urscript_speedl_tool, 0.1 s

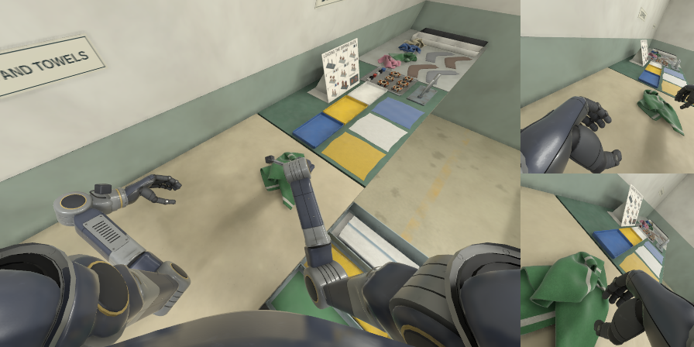R 151 606 420, 2 100 6, 46 -7 89, 37, tips 15 21 124, 21 73 126, 4 73 126, -13 73 122, -28 75 109. L -297 529 293, 76 64 0, 0 0 -100, 47, tips 15 -16 125, 21 -78 126, 4 -78 126, -12 -78 122, -28 -80 109. Base. Head 0 54. Camera 1511, 0 81 58, 100 0 0

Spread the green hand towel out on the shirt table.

speedl(in_tool([-0.054, -0.139, 0.027, 0.22, -0.06, 0.36]), a=5) # right
rq_move(157) # right
set_thumb([0.000, 0.000, 0.000]) # right
set_index([0.000, 0.000, 0.000]) # right
set_middle([0.000, 0.000, 0.000]) # right
set_ring([0.000, 0.000, 0.000]) # right
set_little([0.000, 0.000, 0.000]) # right
speedl(in_tool([0.000, 0.000, 0.000, 0.00, 0.00, 0.00]), a=5) # left
rq_move(130) # left
set_thumb([0.000, 0.000, 0.000]) # left
set_index([0.000, 0.000, 0.000]) # left
set_middle([0.000, 0.000, 0.000]) # left
set_ring([0.000, 0.000, 0.000]) # left
set_little([0.000, 0.000, 0.000]) # left
set_base([0.000, 0.000, 0.00])
set_head([0.00, 0.00])
